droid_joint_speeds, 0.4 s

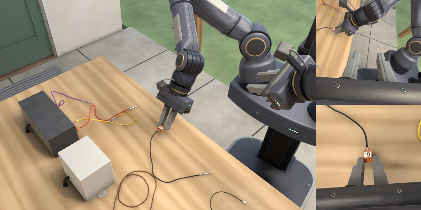R joints 58 42 68 118 86 -52 65, 494 -272 37, 48 -4 -88, -10 -100 -1, 14. L joints -3 36 29 63 19 89 125, 463 -25 329, -32 -74 -60, -92 9 38, 30. Torso joints 477. Camera 1014 139 767, -55 -46 -69, -64 77 0

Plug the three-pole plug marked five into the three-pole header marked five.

[0.21, -0.12, 0.06, 0.33, -0.13, 0.12, 0.17, 1.00, 0.00, 0.00, 0.00, -0.01, 0.00, 0.00, 0.00, 0.72, -0.001]
